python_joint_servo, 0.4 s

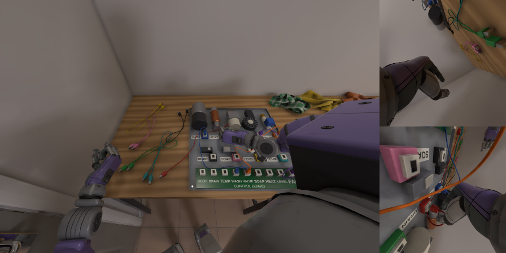R joints 60 87 -110 114 -78 -38 71, 364 -380 907, 82 -39 -43, 39 92 -9, 9, tips 15 29 125, 16 64 125, 7 43 70, -10 40 66. L joints -2 24 -17 117 8 -1 -79, 457 137 1000, 98 21 4, -21 98 -5, 12, tips 15 -27 124, 15 -66 125, 6 -43 74, -10 -40 66. Torso joints 517. Base. Head -28 50. Camera 97 -36 1409, 57 -30 -76, -47 -88 0
right.servo_j([1.049, 1.524, -1.922, 1.986, -1.363, -0.672, 1.235])
right.gripper.move(0.009)
right.move_thumb(0.015, 0.029, 0.125)
right.move_index(0.016, 0.064, 0.125)
right.move_middle(0.007, 0.043, 0.070)
right.move_ring(-0.010, 0.040, 0.066)
left.servo_j([-0.033, 0.418, -0.292, 2.041, 0.140, -0.020, -1.384])
left.gripper.move(0.012)
left.move_thumb(0.015, -0.027, 0.124)
left.move_index(0.015, -0.066, 0.125)
left.move_middle(0.006, -0.043, 0.074)
left.move_ring(-0.010, -0.040, 0.066)
torso.move(0.517)
base.move(0.000, 0.000, 0.000)
head.move(-0.488, 0.871)

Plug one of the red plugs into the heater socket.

right.servo_j([1.049, 1.524, -1.921, 1.987, -1.361, -0.672, 1.232])
right.gripper.move(0.003)
right.move_thumb(0.015, 0.036, 0.125)
right.move_index(0.016, 0.061, 0.126)
right.move_middle(0.007, 0.043, 0.074)
left.move_index(0.015, -0.066, 0.126)
